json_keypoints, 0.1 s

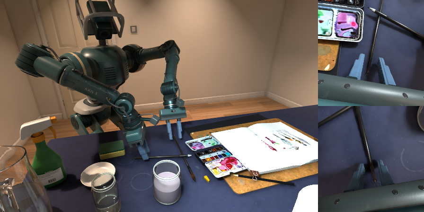R 517 -282 779, 21 15 -97, 53 -85 -2, 30. L 553 -120 774, 35 -35 -87, -71 -70 0, 31. Camera 884 -707 1207, -53 75 -40, 83 56 -4
{"right": {"points": [491.8, -299.8, 894.6, 503.8, -260.4, 779.1, 530.4, -302.7, 778.3]}, "left": {"points": [511.5, -77.9, 878.5, 535.0, -137.8, 774.1, 571.1, -102.1, 774.1]}}

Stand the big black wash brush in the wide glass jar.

{"right": {"points": [491.6, -299.3, 892.4, 503.7, -260.0, 776.9, 530.3, -302.4, 776.1]}, "left": {"points": [511.6, -77.7, 873.3, 535.2, -137.7, 768.9, 571.2, -102.0, 768.8]}}
